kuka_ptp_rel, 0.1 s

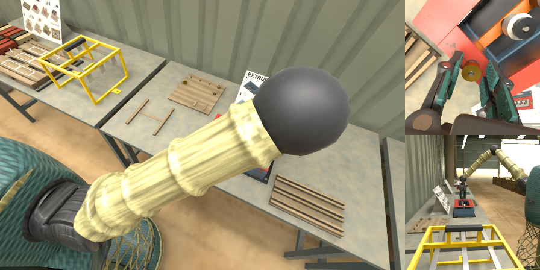R joints 161 43 -33 98 -31 -44 -132, 536 -763 130, 0 0 -100, 96 30 0, 38. Torso joints 649. Base. Camera 28 -498 863, 57 8 -82, 21 -98 5

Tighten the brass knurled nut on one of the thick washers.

PTP_REL {A1 -0.12, A2 0.03, A3 0.09, A4 -0.09, A5 0.01, A6 -0.04, A7 0.01}
GRIP(0.1)
